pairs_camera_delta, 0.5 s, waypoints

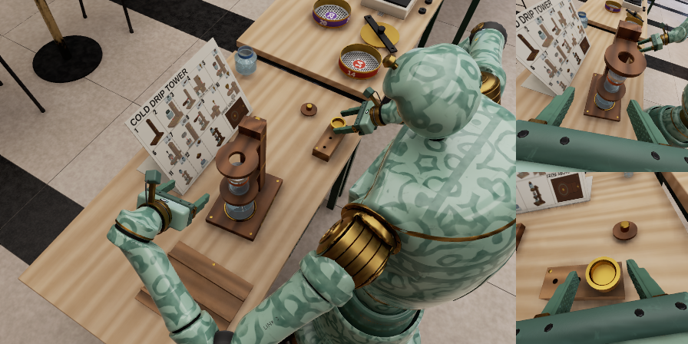R 278 -167 1391, -73 7 67, 39 -77 51, 72. L -162 47 959, 34 -32 89, 91 34 -23, 80. Base. Camera 1144, 0 -55 -84

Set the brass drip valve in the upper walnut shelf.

R: position x=-7 y=+2 z=+8 rotation rx=+0.0 ry=+0.1 rz=+0.0 grip=-35 | L: position x=+0 y=+0 z=+0 rotation rx=+0.1 ry=+0.3 rz=+0.4 | base forward=+0 left=+0 turn_left=+0.0
